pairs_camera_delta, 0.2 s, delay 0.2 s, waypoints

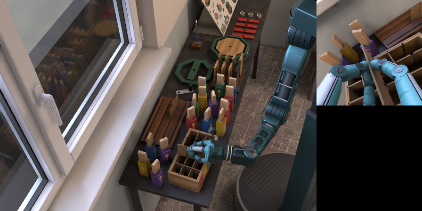R 139 185 1692, -74 2 68, 66 26 71, 0, tips 0 -7 152, 9 5 153, -6 4 152. Base. Camera 1527, -9 -68 -73

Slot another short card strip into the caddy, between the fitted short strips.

position x=+0 y=+3 z=+3 rotation rx=-0.4 ry=+0.4 rz=-0.4 grip=-1 thumb thumb_x=+0 thumb_y=+10 thumb_z=-6 index index_x=-16 index_y=-10 index_z=-10 middle middle_x=+13 middle_y=-5 middle_z=-7 | base forward=+0 left=+0 turn_left=+0.0
